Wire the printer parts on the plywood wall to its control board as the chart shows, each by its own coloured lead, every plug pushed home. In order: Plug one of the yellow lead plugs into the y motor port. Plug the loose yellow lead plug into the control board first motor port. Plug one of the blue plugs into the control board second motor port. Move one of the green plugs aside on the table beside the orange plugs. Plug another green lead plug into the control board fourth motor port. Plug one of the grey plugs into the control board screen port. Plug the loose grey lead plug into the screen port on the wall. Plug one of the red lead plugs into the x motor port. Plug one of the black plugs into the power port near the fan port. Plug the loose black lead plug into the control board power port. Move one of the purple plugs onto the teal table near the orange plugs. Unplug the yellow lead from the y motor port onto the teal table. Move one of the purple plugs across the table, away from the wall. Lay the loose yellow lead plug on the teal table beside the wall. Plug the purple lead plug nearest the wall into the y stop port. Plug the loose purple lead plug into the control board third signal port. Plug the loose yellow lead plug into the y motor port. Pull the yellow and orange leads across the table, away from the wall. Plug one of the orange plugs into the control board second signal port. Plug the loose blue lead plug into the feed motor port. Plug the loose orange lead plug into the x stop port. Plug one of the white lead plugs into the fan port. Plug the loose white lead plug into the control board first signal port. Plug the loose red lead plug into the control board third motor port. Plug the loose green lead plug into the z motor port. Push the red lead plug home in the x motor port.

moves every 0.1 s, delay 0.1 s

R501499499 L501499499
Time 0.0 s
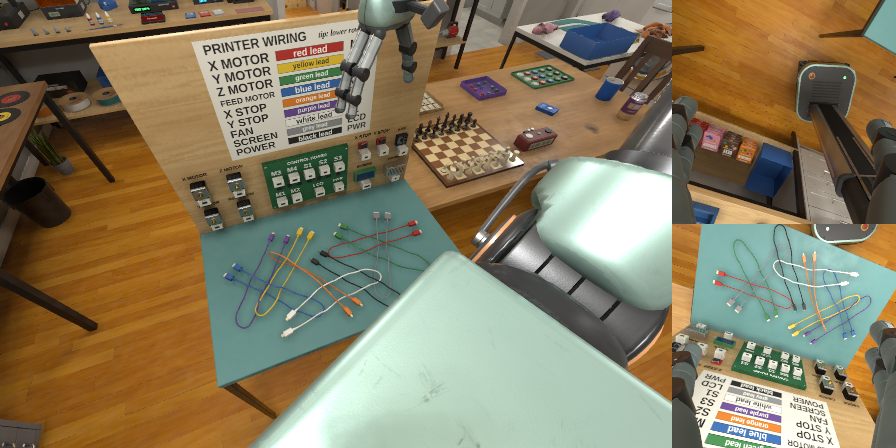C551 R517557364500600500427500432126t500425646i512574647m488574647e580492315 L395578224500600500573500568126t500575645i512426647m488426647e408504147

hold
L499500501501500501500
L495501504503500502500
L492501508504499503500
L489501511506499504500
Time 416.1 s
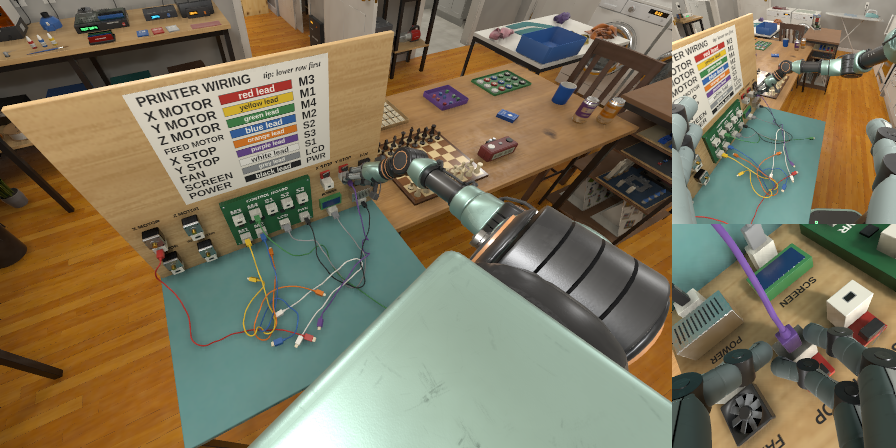C551 R514661422444569546418444485009t500483642i512522649m488497639e577602324 L412547279570529565568500427126t500575645i512426647m488426647e404487181

Rt500498502i500499499m500501500
Rt500497502i500500498
hold
Rt500498501
R502498497
R506493490499502501500
R510490482496504502500
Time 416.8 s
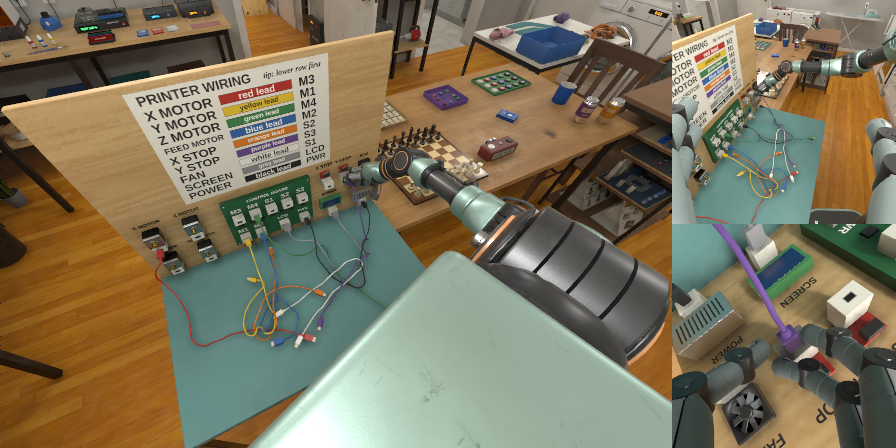C551 R515660422444569546418444485012t500480645i512521647m488498639e577602324 L412547279570529565568500427126t500575645i512426647m488426647e404487181

R508497476486511506500
R505508473477519510500
R501517475472524511500
R499519479472525510500
R498520481471526509500
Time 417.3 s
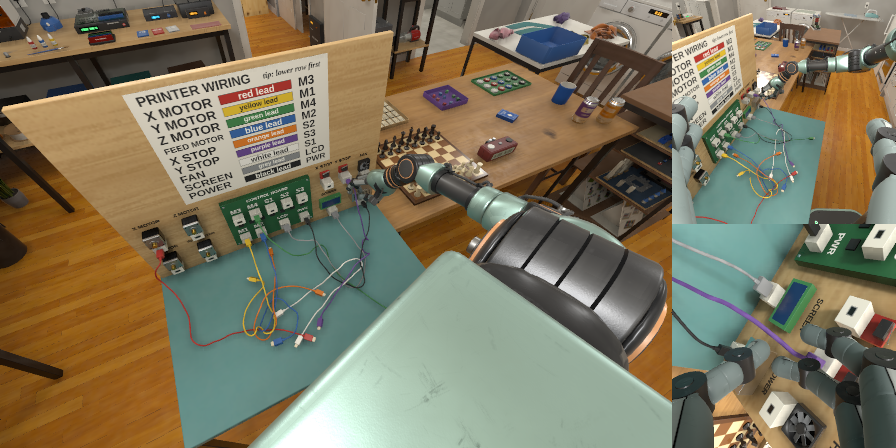C551 R517664410447576537429436529012t500480645i512521647m488498639e585598321 L412547279570529565568500427126t500575645i512426647m488426647e404487182

R498520480471527508500t500499501
R497519479472527507500
R496519479472528505500
R495519477471529504500
R494518477472529503500
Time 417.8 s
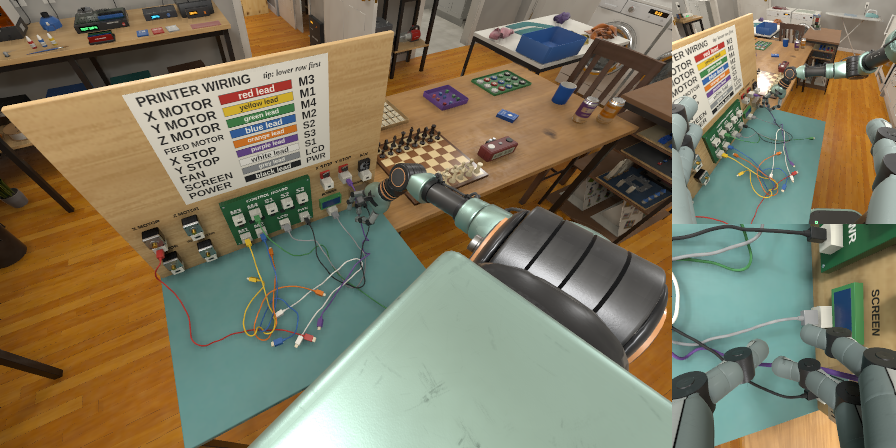C551 R516675399451585521466459585013t500479646i512521647m488498639e581603319 L412547279570529565568500427126t500575645i512426647m488426647e404487181

R493517477472529502500
R492517476472529501500
R492515475473529500500
R492514475474529498500
R491512475473529496500
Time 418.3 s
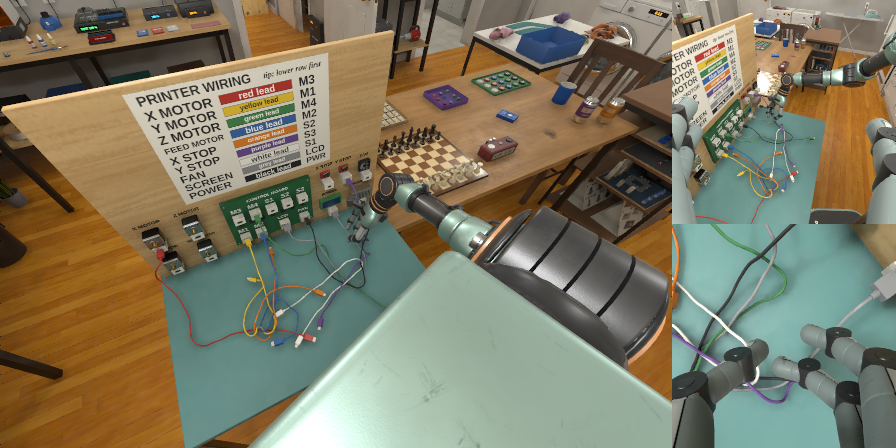C551 R512685387455589502517507598013t500479646i512521647m488498639e574609317 L412547279570529565568500427126t500575645i512426647m488426647e404487181

R489512473473529495500
R489511473474528493500
R488510472474529492500
R488508471474529490500
R488506471474528488500
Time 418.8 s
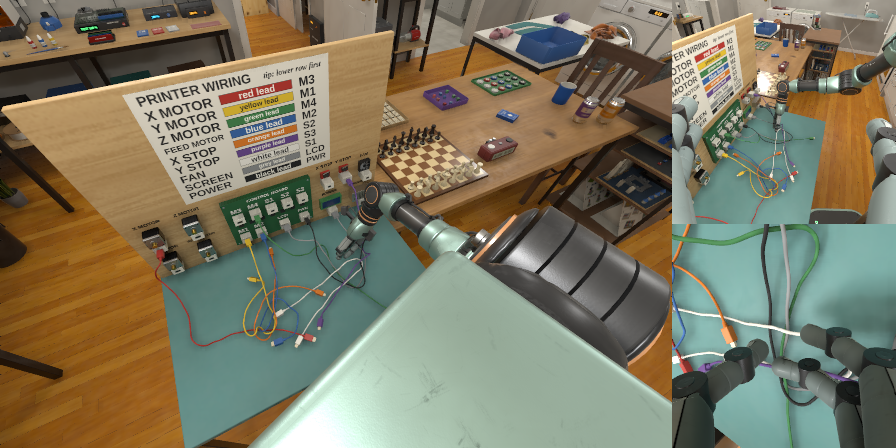C551 R506691372460590480565543563013t500479646i512521647m488498639e565615316 L412547279570529565568500427126t500575645i512426647m488426647e404487181

R487505470474528487500
R486503471475527485500
R486502471476526483500
R485500470476526482500
R485499469477525480500
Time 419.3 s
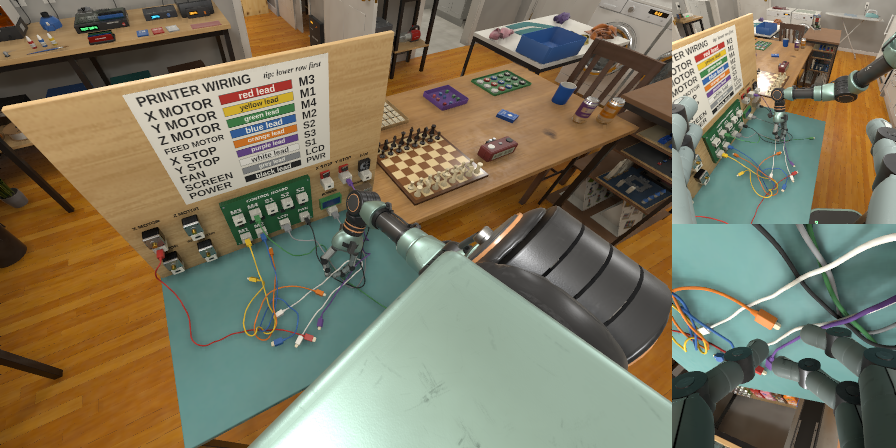C551 R499693357468585457593536503013t500479646i512521647m488498639e554618315 L412547279570529565568500427126t500575645i512426647m488426647e404487181

R486498469477524478500
R486497470479522477500
R487498471481520477500
R489502474485515481500
R494507481491509488500
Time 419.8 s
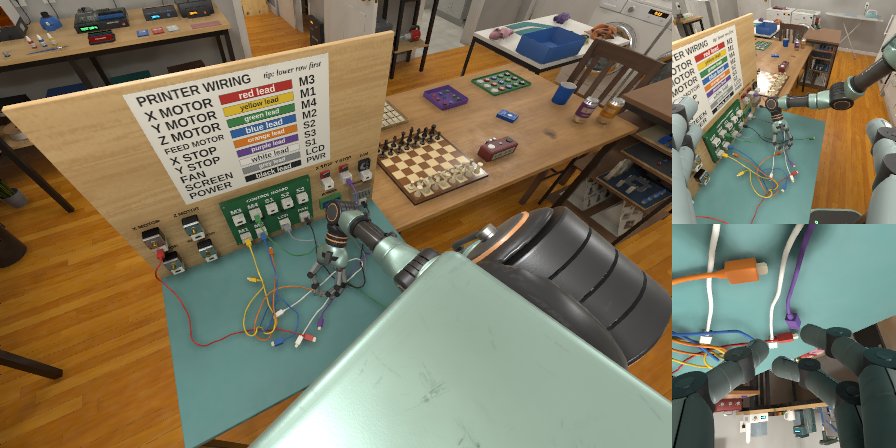C551 R491693341479575437590490458013t500479646i512521647m488498639e542621313 L412547279570529565568500427126t500575645i512426647m488426647e404487181

R497506488496505493500
hold
R501500499500500500500
R501499500
hold
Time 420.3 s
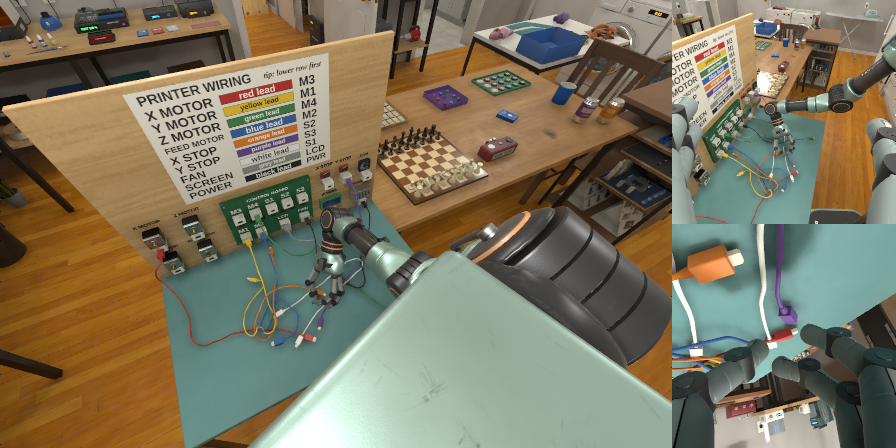C551 R490695337481573434586480453013t500479646i512521647m488498639e539621312 L412547279570529565568500427126t500575645i512426647m488426647e404487181

hold
hold
hold
R501500500
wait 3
R499503493500500499500
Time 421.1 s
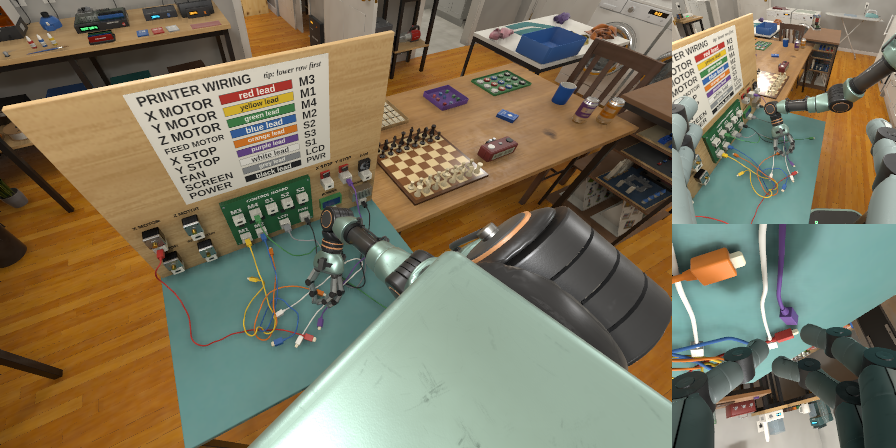C551 R490695337481573434586480454013t500479646i512521647m488498639e539621312 L412547279570529565568500427126t500575645i512426647m488426647e404487181

R498508487500501498500
R498512482501502496500
R498513483502502495500
R498514485
R499513490
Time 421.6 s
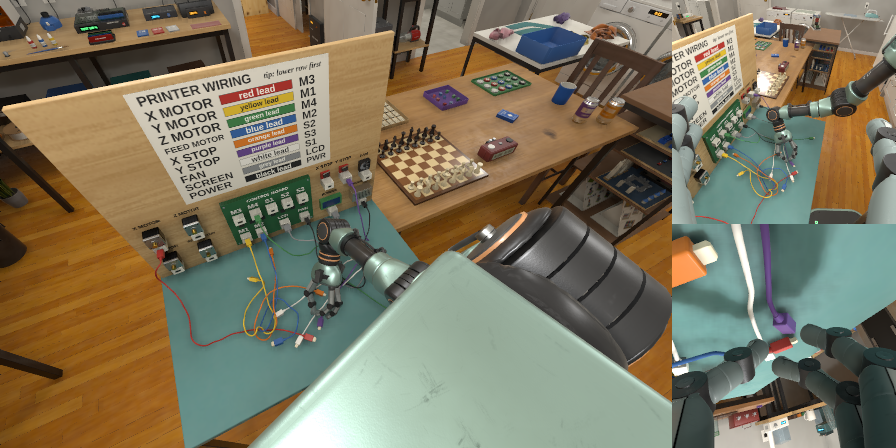C551 R489701330484575436584476451013t500479646i512521647m488498639e538623308 L412547279570529565568500427126t500575645i512426647m488426647e404487181

R500511494
R500508497
hold
R501501499
R502501499500500499500t500499500
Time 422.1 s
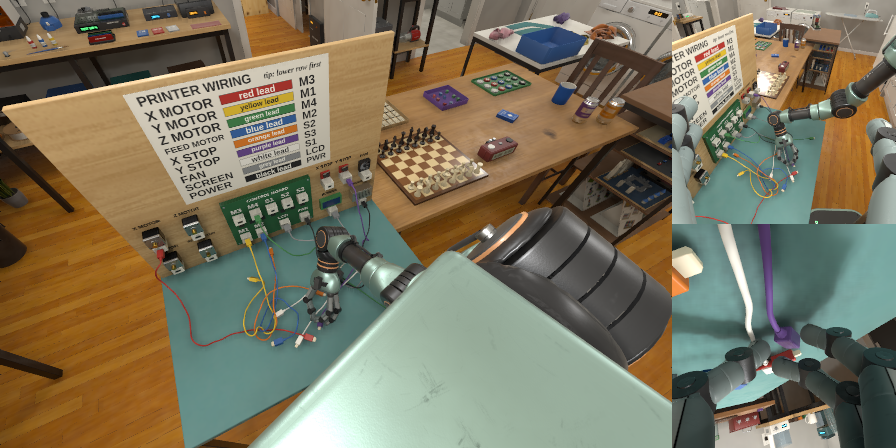C551 R488705328484575436584476451011t500481645i512521647m488498639e536624307 L412547279570529565568500427126t500575645i512426647m488426647e404487181

hold
hold
R503502500499500500500
R503502500497499500500
hold
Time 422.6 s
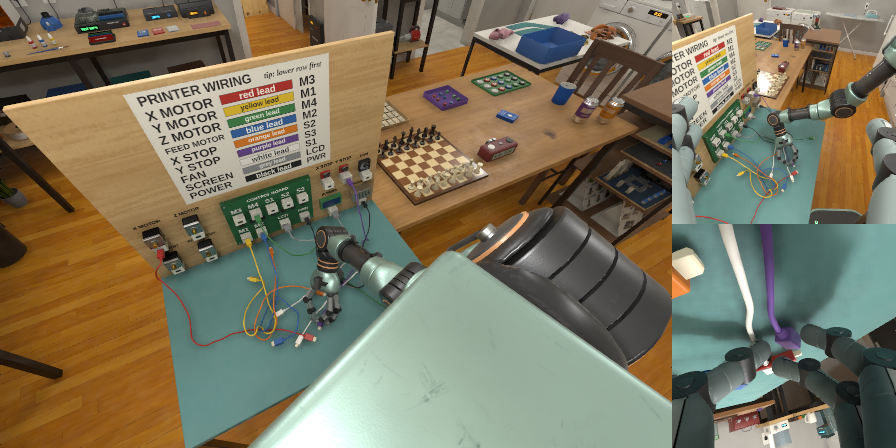C551 R488705329484574434584476452011t500481645i512521647m488498639e535623308 L412547279570529565568500427126t500575645i512426647m488426647e404487182

hold
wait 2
Rt500504501i500495500m500508508
hold
Ri500495500m500506506
R504502498t500506500i500494500m500498502
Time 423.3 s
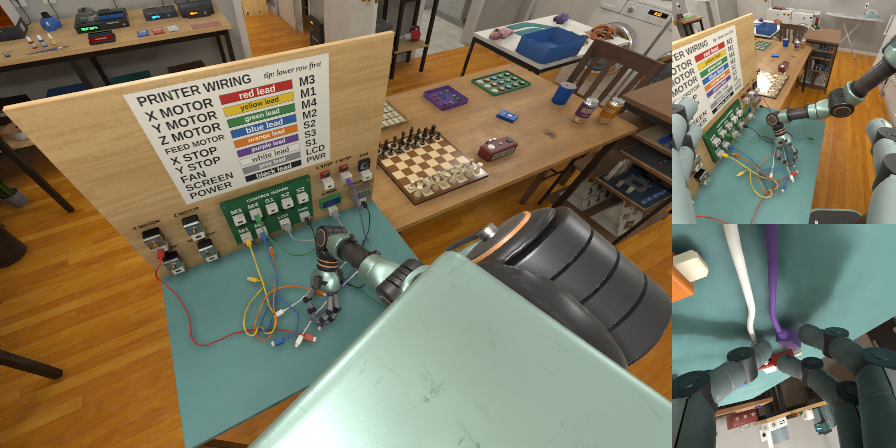C551 R488705329484573434585475453011t500482646i512518647m488504645e534623309 L412547279570529565568500427126t500575645i512426647m488426647e404487182

Rt500506500i500495500m500495500
Rt500506500i500494500
Rt500506497i500495498m500495497
Rt500518491i500484494m500486493
Rt500528483i500476488m500479488
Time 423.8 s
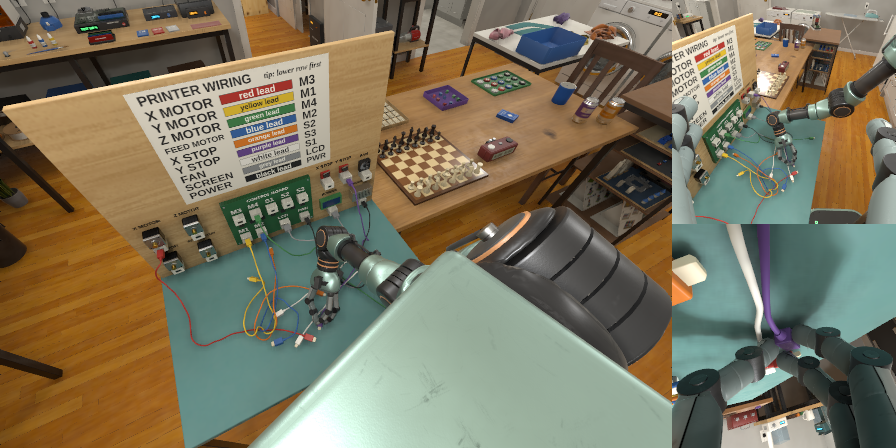C551 R489705329484573434584475453002t500487646i512514648m488500646e534623309 L412547279570529565568500427126t500575645i512426647m488426647e404487182

Rt500530482i500473487m500479487
Rt500528483
Rm500483489
Rm500500497
Rm500506499
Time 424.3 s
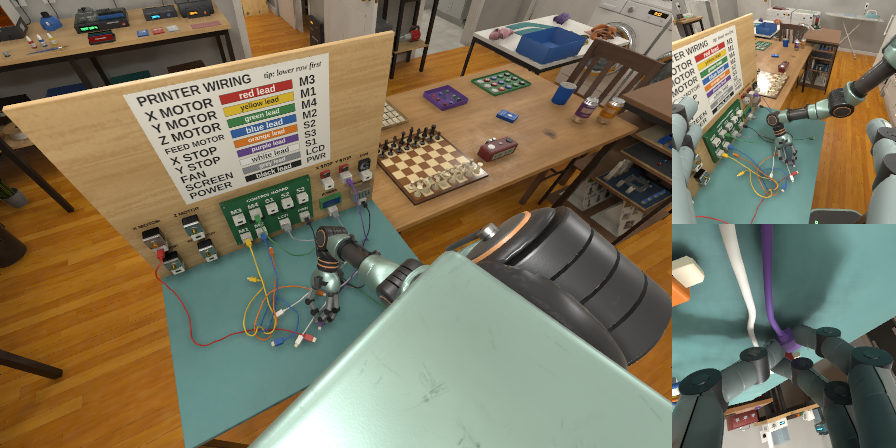C551 R489705329485573434584475453000t500492644i512514647m488495644e534623309 L412547279570529565568500427126t500575645i512426647m488426647e404487182

hold
Rt500524485i500471485m500499496
Rt500521487i500468484m500496496
hold
hold
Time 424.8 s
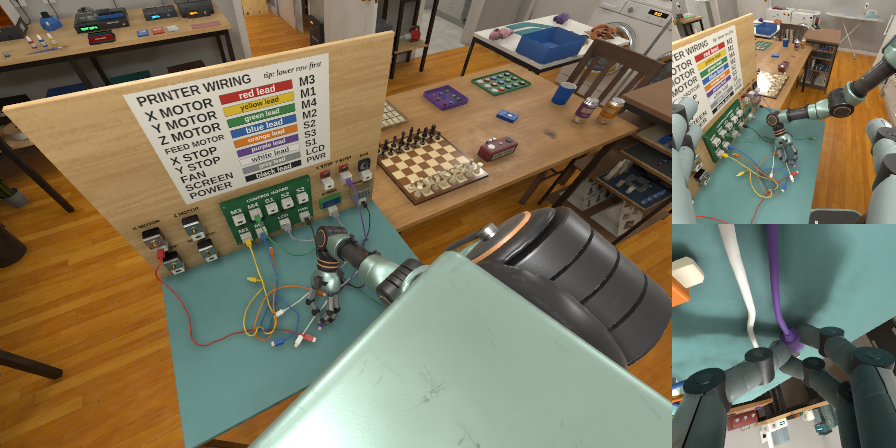C551 R489705329485573434584475453000t500497642i512517649m488502642e534623309 L412547279570529565568500427126t500575645i512426647m488426647e404487182

hold
hold
hold
R502487504
R504473509502499502500
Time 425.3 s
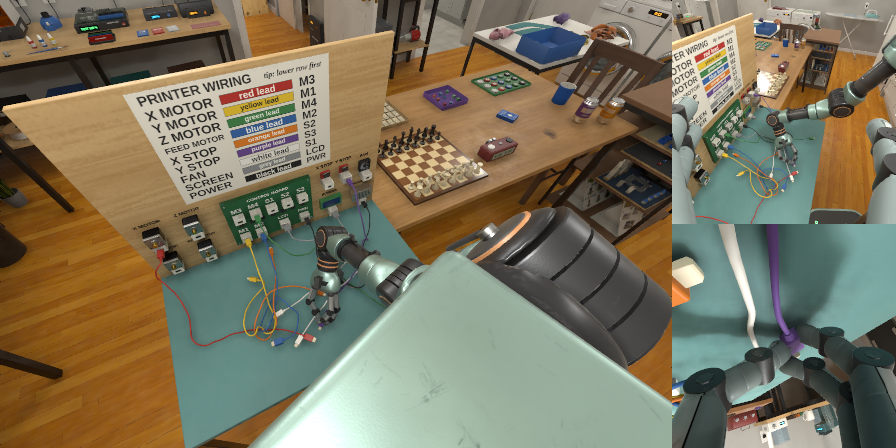C551 R489705329485573434584474453000t500497642i512517649m488502642e534623309 L412547279570529565568500427126t500575645i512426647m488426647e404487182

R508466517508493508500
R513470521513485514500
R516481525518478517500
R516493525520475518500
R514499524521473518500
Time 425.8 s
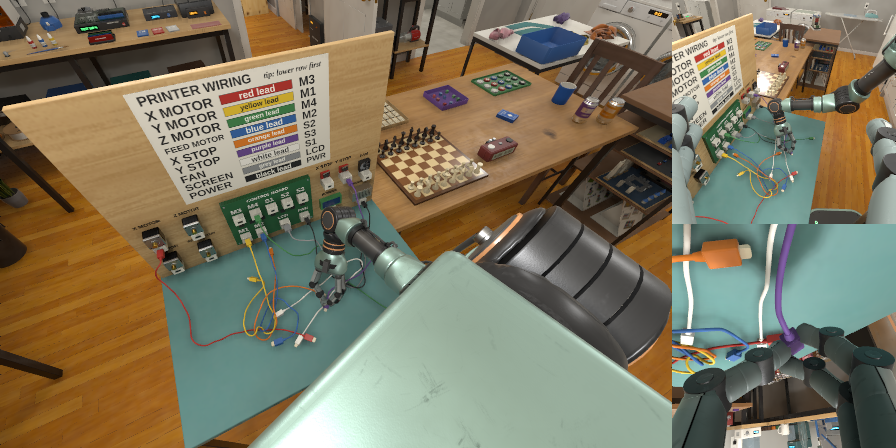C551 R493693338484582444595497467000t500497642i512517649m488502642e546624307 L412547279570529565568500427126t500575645i512426647m488426647e404487181

R513500523522471517500
R512499523522470515500
R512498523522470513500
R510497522522468511500
R510496521522467509500
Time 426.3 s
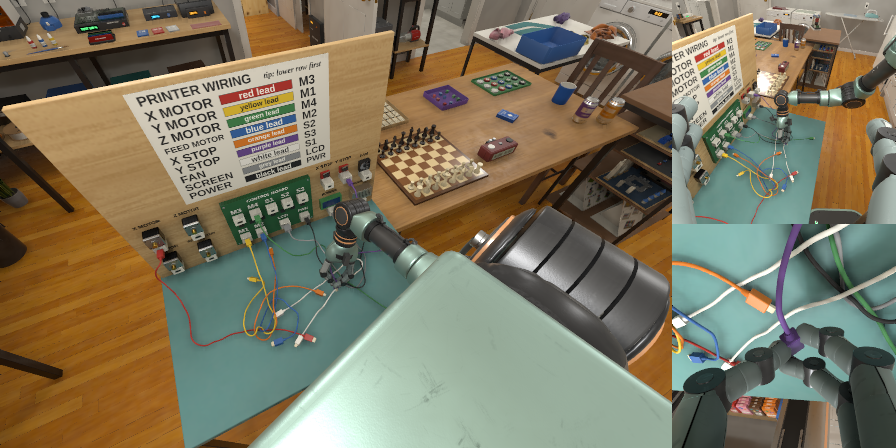C551 R500693352481593470593527524000t500497642i512517649m488502642e557622306 L412547279570529565568500427126t500575645i512426647m488426647e404487181

R508494520521468508500
R507492520522467507500
R506491518521466505500
R505489517521466504500
R503488516521467502500
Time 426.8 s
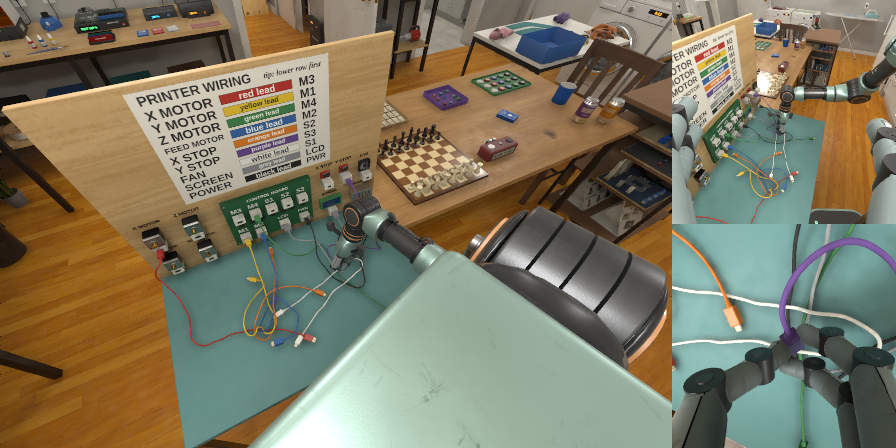C551 R503690363478597496556516581000t500497642i512517649m488502642e566620305 L412547279570529565568500427126t500575645i512426647m488426647e404487182

R502488515522467501500
R500486514521466500500
R499485513521466499500
R497484512521467498500
R497484511522466497500
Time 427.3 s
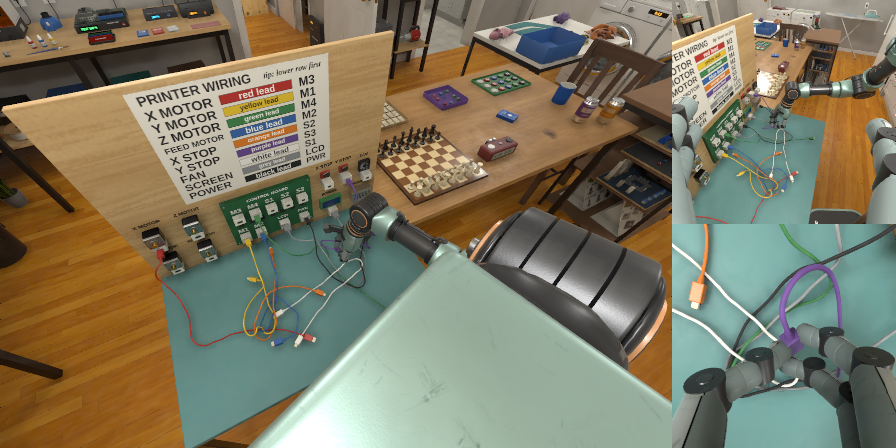C551 R504683372472594518499481598000t500497642i512517649m488502642e574617304 L412547279570529565568500427126t500575645i512426647m488426647e404487182

R496483510522466496500
R495482509523467495500
R493481508522468494500
R492481507522468494500
R490481507523469493500
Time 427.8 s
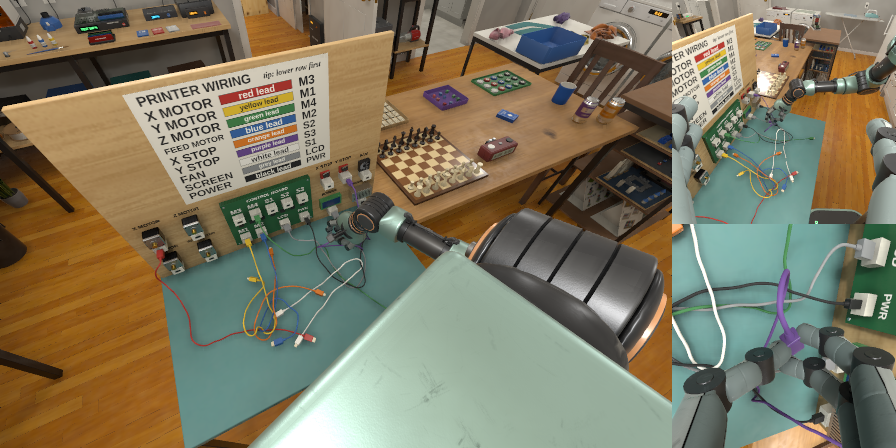C551 R501674378464586535443450565000t500497642i512517649m488502642e579614303 L412547279570529565568500427126t500575645i512426647m488426647e404487182

R489481506524469492500
R486481509525469491500
R484483515524471492500
R478491529520477493500
R474500540515484495500
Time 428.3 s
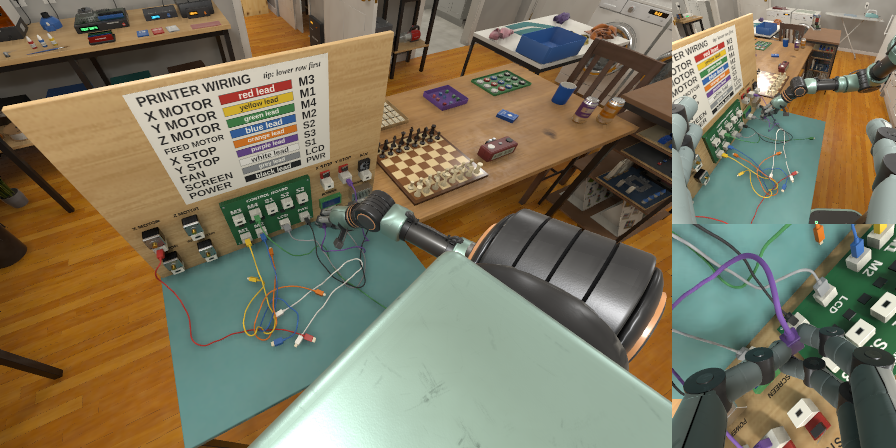C551 R493665384452575546416446501000t500497642i512517649m488502642e581613304 L412547279570529565568500427126t500575645i512426647m488426647e404487182

R473505537508491497500
R479506526503496499500
R489503512
R498500502500500500500
hold
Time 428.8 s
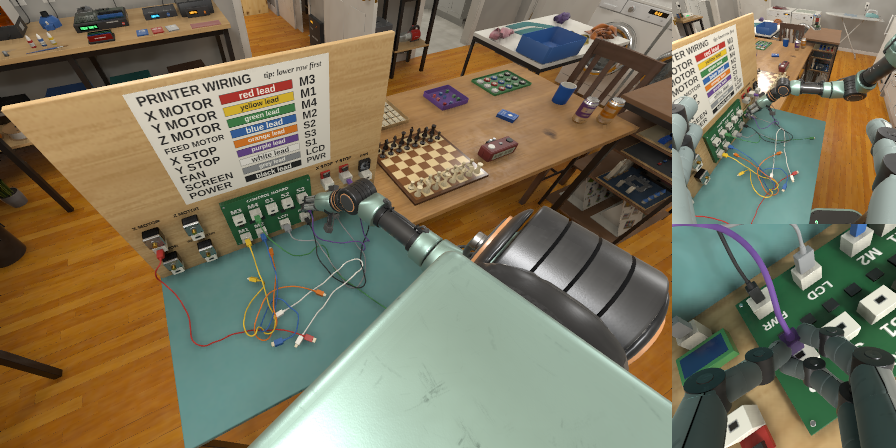C551 R483666399448571548415451480000t500497642i512517649m488502642e564619309 L412547279570529565568500427126t500575645i512426647m488426647e405487181

hold
hold
hold
R500500501
hold
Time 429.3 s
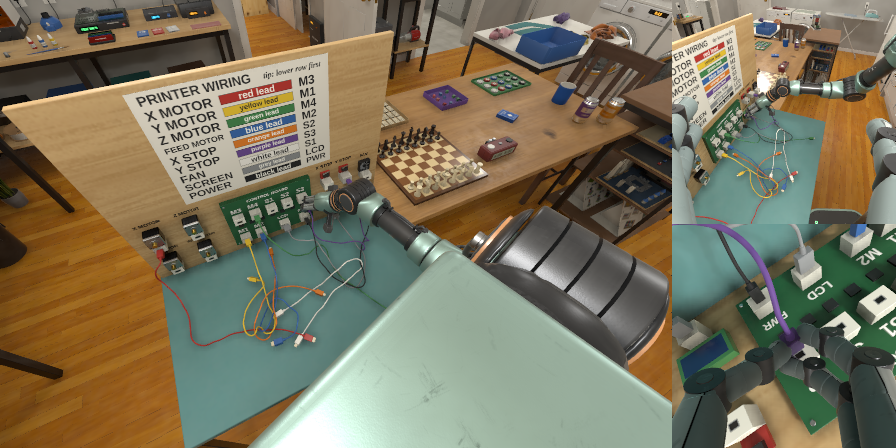C551 R482666399448571548415451481000t500497642i512517649m488502642e563619310 L412547279570529565568500427126t500575645i512426647m488426647e404487182

hold
hold
R500498501
R498498504500499501500
R497498505
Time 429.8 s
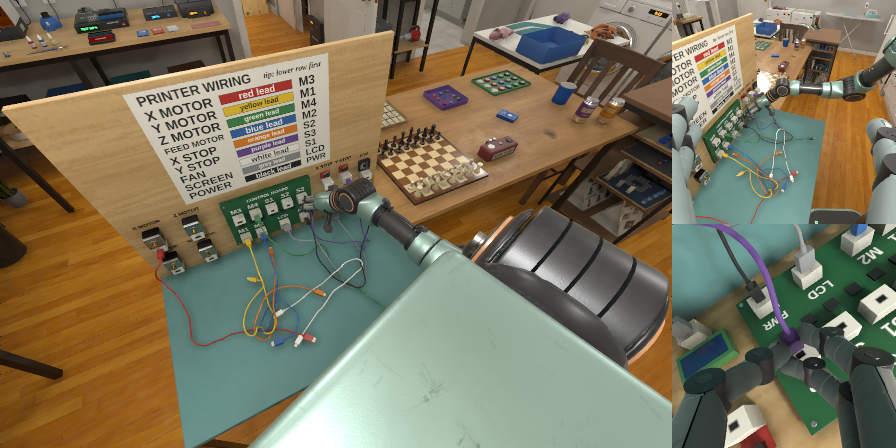C551 R482666400448571548415451481000t500497642i512517649m488502642e563619310 L412547279570529565568500427126t500575645i512426647m488426647e404487182

R498498506
R498498505
R498499504
R498499503
R498498504
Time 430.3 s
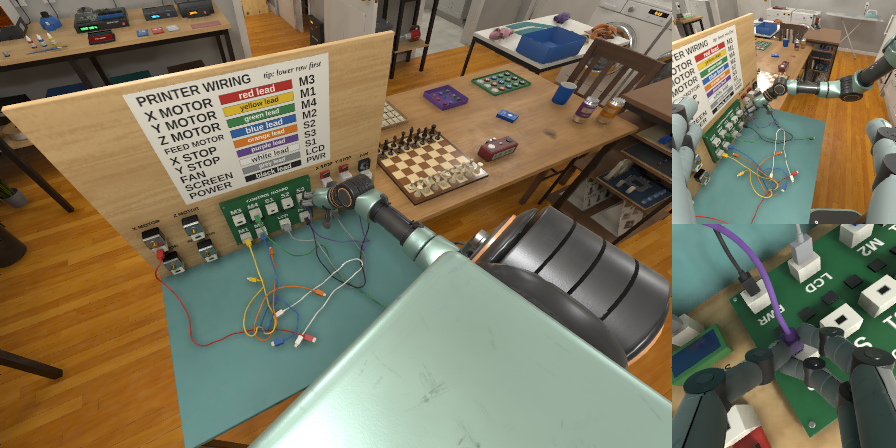C551 R481666403447570548416450480000t500497642i512517649m488502642e560619312 L412547279570529565568500427126t500575645i512426647m488426647e404487181

R498499504
R498500506
R497500507
R496499508
R496500509
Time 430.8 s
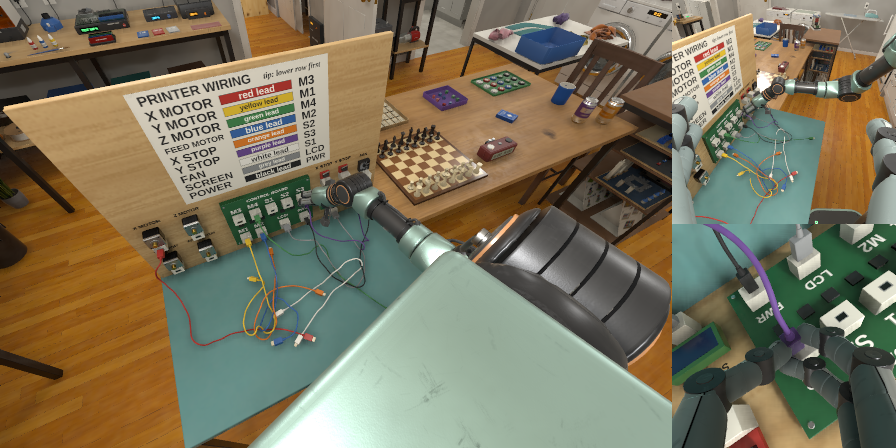C551 R480666405447571547415451480000t500497642i512517649m488502642e558619314 L412547279570529565568500427126t500575645i512426647m488426647e404488183

R496500510
R497500507
hold
R498499504
R500499501
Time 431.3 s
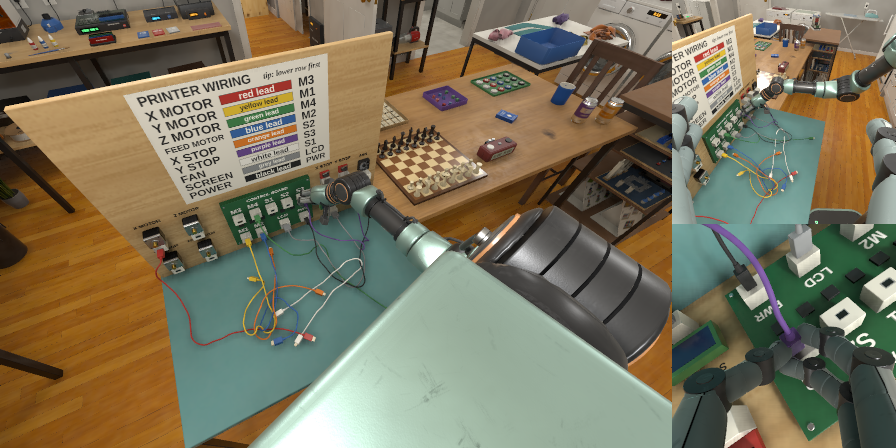C551 R479666406447571547415450480000t500497641i512517649m488502641e556619315 L412547279570529565568500427126t500575645i512426647m488426647e404488183

R500499500
Rm500495497
hold
hold
Rt500488501i500503500
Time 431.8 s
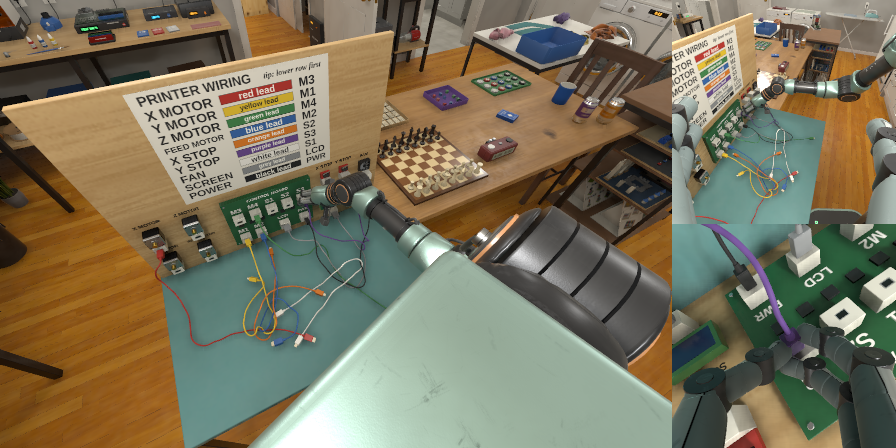C551 R480666405447571547416450480000t500497641i512517649m488502642e558619313 L412547279570529565568500427126t500575645i512426647m488426647e404487182

Rt500486499i500504500
Rt500488498i500506500
Rt500485501
Rt500492503i500501500
Rt500496503i500498500
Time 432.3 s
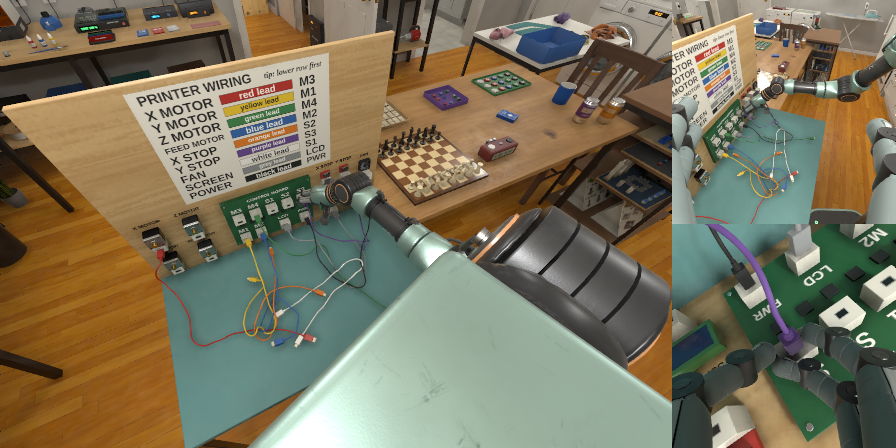C551 R480666405447570548416450480009t500483640i512522649m488498639e558619313 L412547279570529565568500427126t500575645i512426647m488426647e404487181

Rt500500503i500498499
Rt500500502i500499498
hold
hold
hold
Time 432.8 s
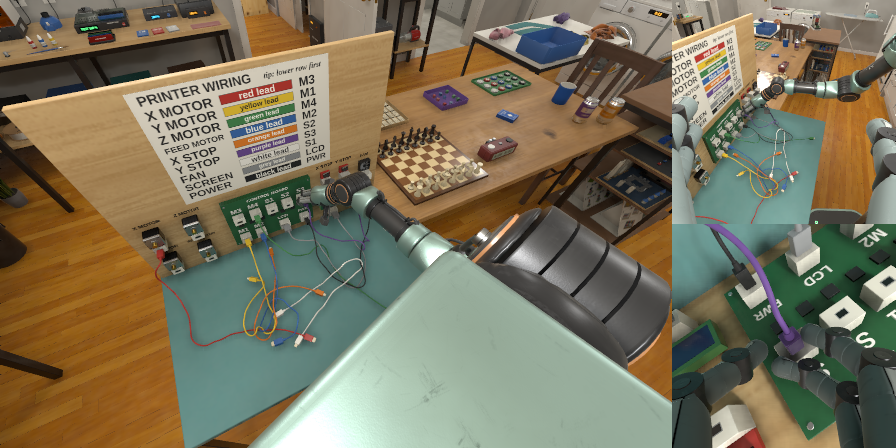C551 R480666405447570548416450480014t500478645i512521647m488497639e558619313 L412547279570529565568500427126t500575645i512426647m488426647e404487181

hold
hold
R502498498
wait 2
Ri500499500
Ri500498500
R503495494
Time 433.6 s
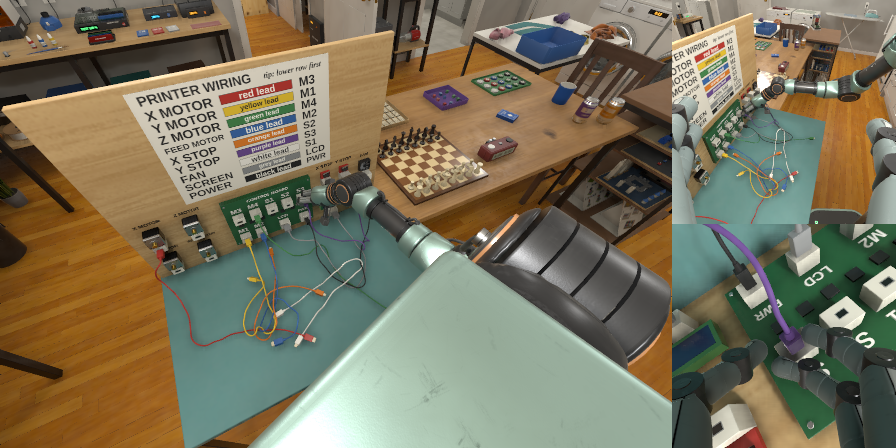C551 R480666405447570548416450480014t500478645i512521647m488497639e558619313 L412547279570529565568500427126t500575645i512426647m488426647e404487181

R508488485i500497499
R519480479501499498500
R533475478504498494500i500501500
R544473481506496491500
R549475488507496489500
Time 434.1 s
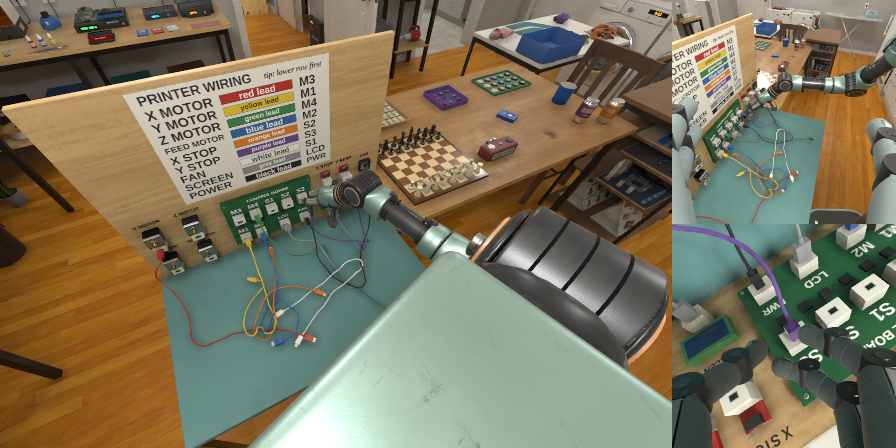C551 R488659398450571549414454478013t500478645i512519646m488497639e572615311 L412547279570529565568500427126t500575645i512426647m488426647e404487181

R547478493508496489500t500499501
R541482495507496490500
R529487496506496492500
R519490497506497492500
R511493497505498493500
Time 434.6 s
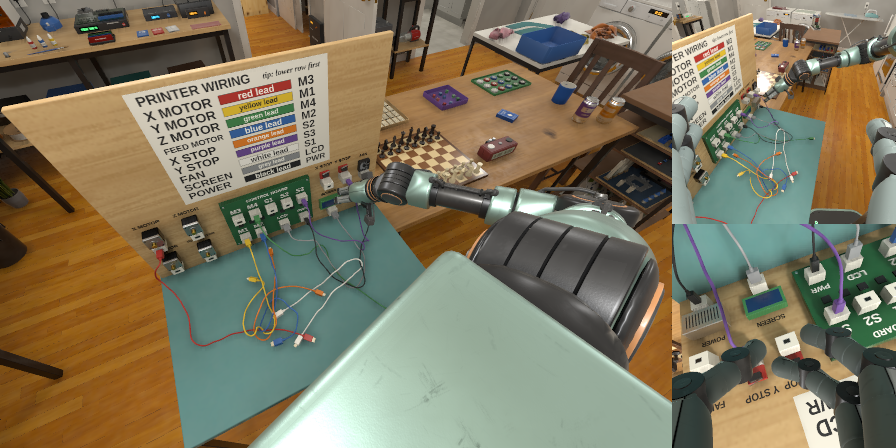C551 R510649394460573555409476466015t500477646i512521647m488497639e598582320 L412547279570529565568500427126t500575645i512426647m488426647e404487182

hold
hold
hold
B500500501
B496503508
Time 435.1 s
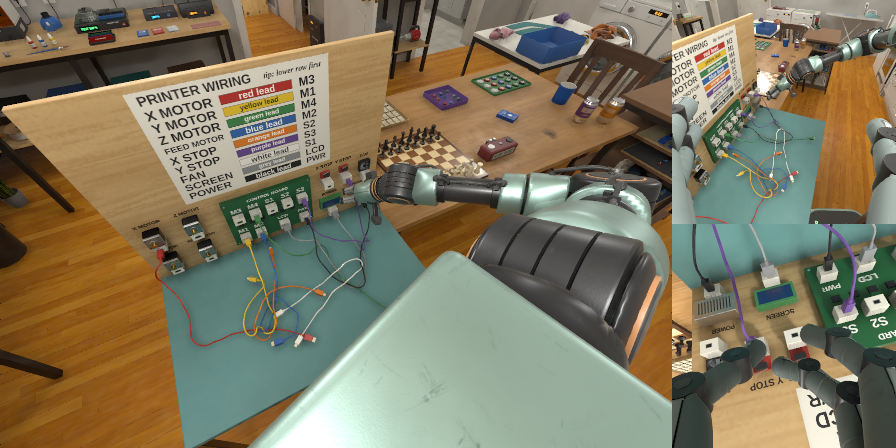C551 R512648394463573557409481464015t500477646i512521647m488497639e599579321 L412547279570529565568500427126t500575645i512426647m488426647e404487182

B490508522
B483514539
B476519553
B471523563
B468525570
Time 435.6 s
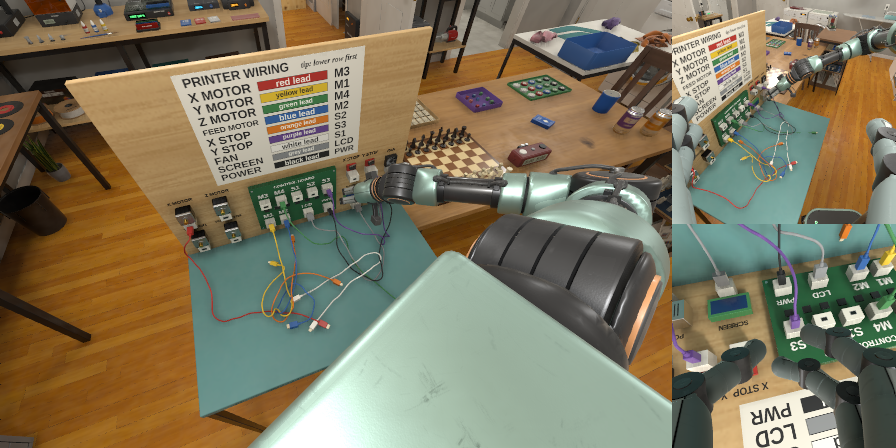C552 R512648392463573557409481464015t500477646i512521647m488497639e601579319 L412547278570529565568500427126t500575645i512426647m488426647e403488183

B468525570
B469524568
B473521562
B478517552
B484513537
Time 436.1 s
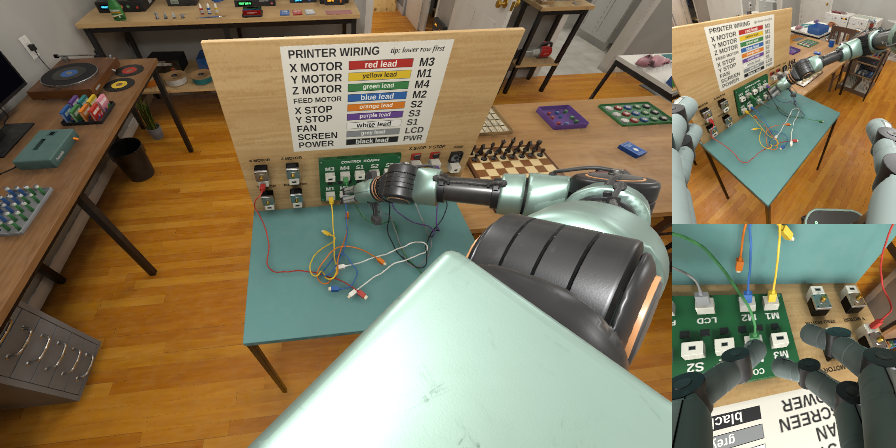C551 R512647394463573557408481464015t500477646i512521647m488497639e601580322 L412547279570529565568500427126t500575645i512426647m488426647e403488186

B491507521
hold
hold
hold
hold
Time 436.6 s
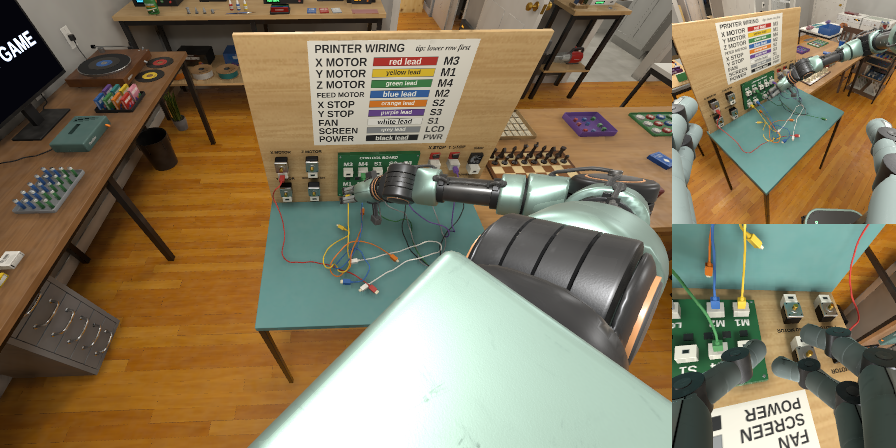C551 R512648394463573557408481464015t500477646i512521647m488497639e599580321 L412547279570529565568500427126t500575645i512426647m488426647e404487182

hold
hold
hold
hold
hold
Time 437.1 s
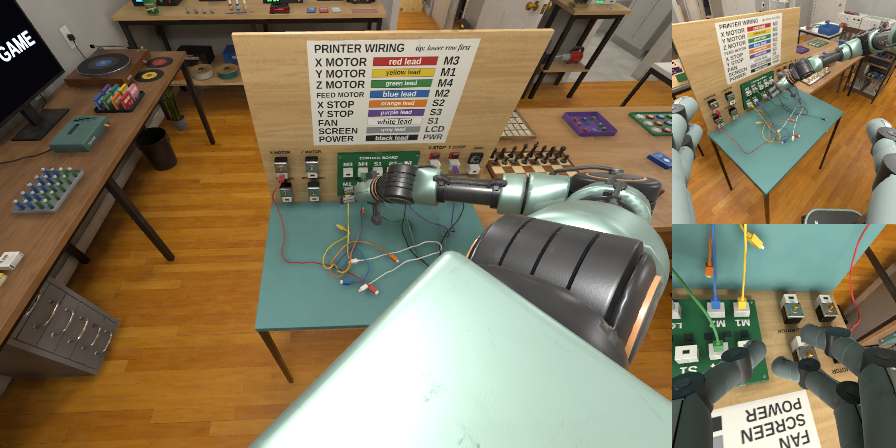C551 R512647394463573557409481464015t500477646i512521647m488497639e599579322 L412547279570529565568500427126t500575645i512426647m488426647e404487182

hold
hold
R501503498e500505500 L501503498e500504501
R501509497e500512500 L501510497e500511501
R500517498e499522498 L500518497e499518501
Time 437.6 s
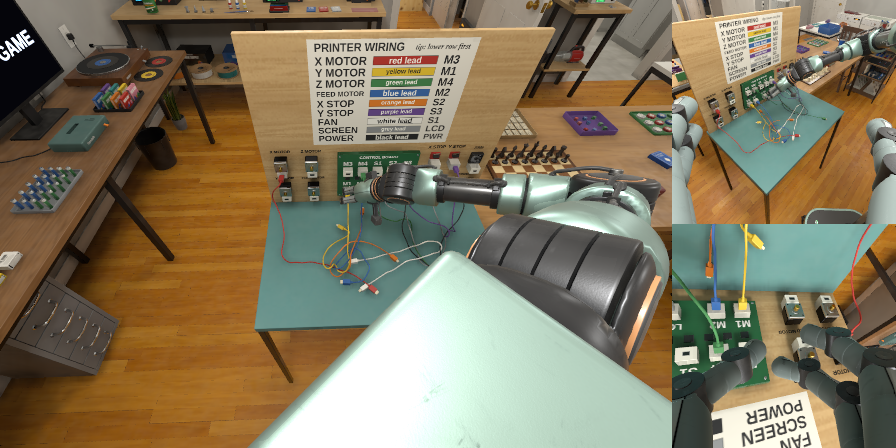C551 R512648393463573557408481464015t500477646i512521647m488497639e599579321 L412547279570529565568500427126t500575645i512426647m488426647e404487182

R500524499e498532495 L500525498e497523502
R500525500e498533495 L500526499e497523502
R500522499e499526498 L500522499e499521502
R501520499e500523500 L501521499e500521501
R501518499e500519501 L501518498e501520501
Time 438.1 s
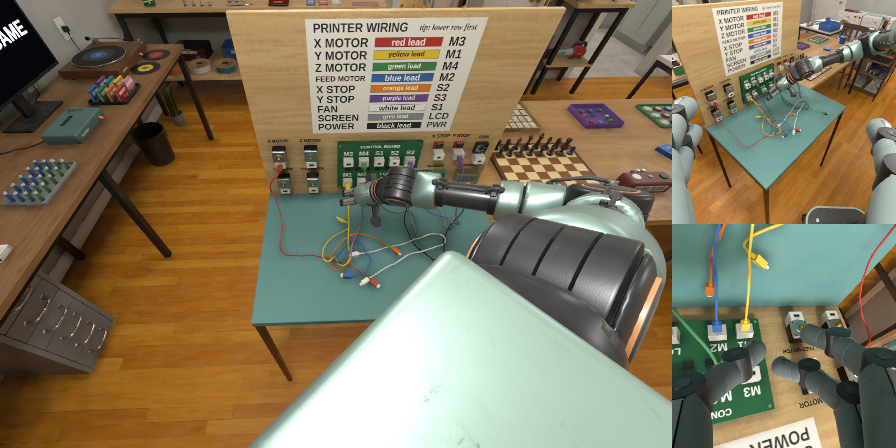C551 R512649393463573557408481464015t500477646i512521647m488497639e598582319 L412548279570529565568500427126t500575645i512426647m488426647e403487182

R501519498e500520500 L501519498e500521501
R501519498e500522500 L500520498e500521501
R500518499e500520501 L500519499e500520501
R500513499e501510506 L500513499e503518500
Re501502506
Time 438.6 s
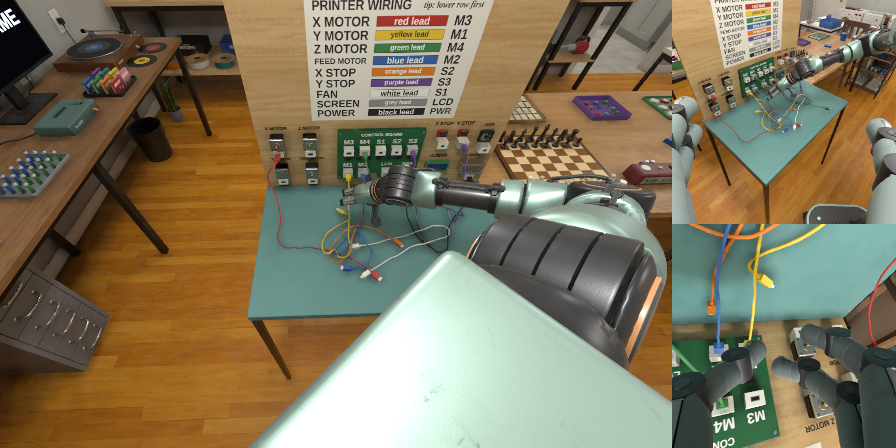C551 R512649394463573557408481464015t500477646i512521647m488497639e598581320 L412548279570529565568500427126t500575645i512426647m488426647e403487182

L501500498
hold
hold
hold
R502509506
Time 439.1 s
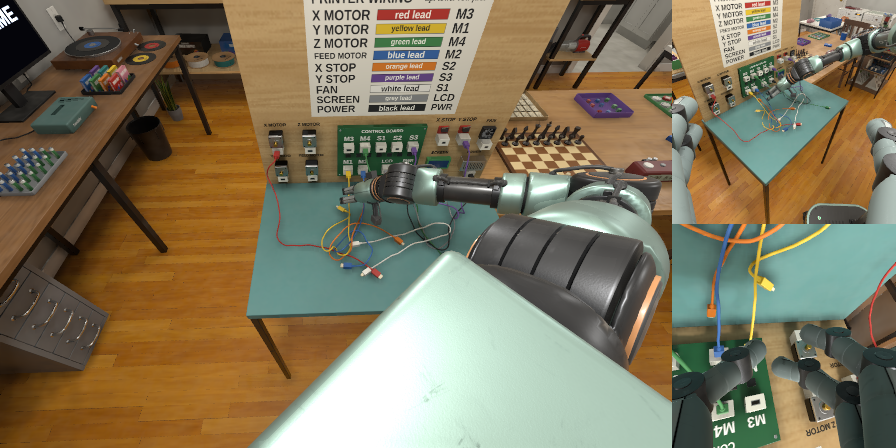C551 R512647393463573557408481464015t500477646i512521647m488497639e599579322 L412547279570529565568500427126t500575645i512426647m488426647e404487182

R503521513
R504535520
R503544525
R499543522
R495532514
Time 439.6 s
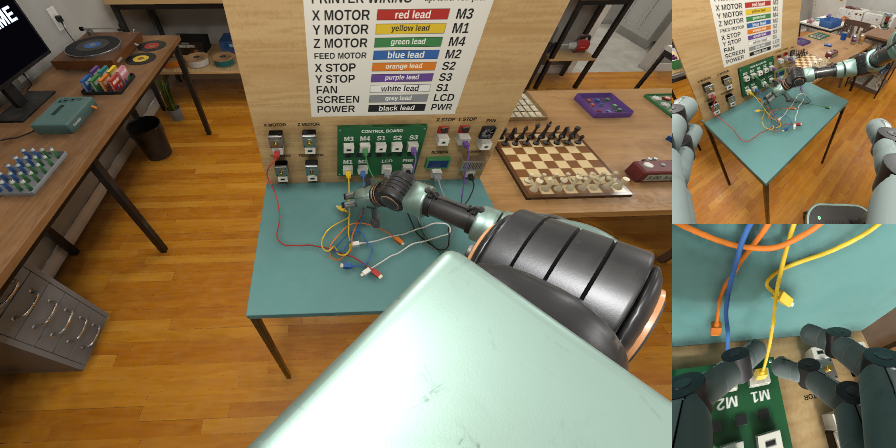C551 R513664403462573557409481464015t500477646i512521647m488497639e590600314 L412547279570529565568500427126t500575645i512426647m488426647e404487182

R496517506
R499504501
hold
hold
Rt500504500m500509507
